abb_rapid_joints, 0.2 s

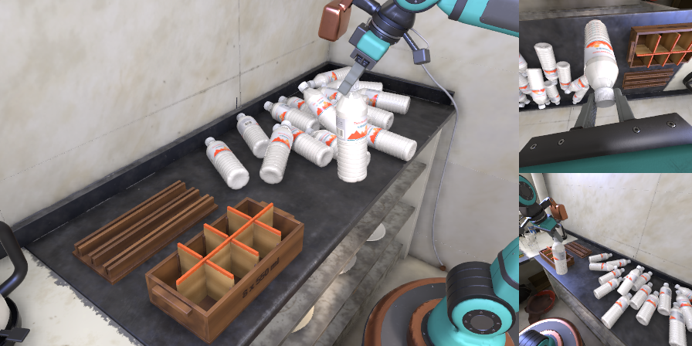R joints -6 -29 109 -5 75 10, 433 22 345, 43 -3 -90, 6 100 -1, 31. Camera 265 850 676, 33 -76 -55, -91 -41 1
MoveAbsJ [-6.2,-29.5,108.7,-4.7,75.5,9.9], vmax, fine, tool0;
g_MoveTo 30.7;

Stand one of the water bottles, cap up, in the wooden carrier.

MoveAbsJ [-19.3,-26.8,107.1,-9.5,76.1,22.4], vmax, fine, tool0;
g_MoveTo 21.0;
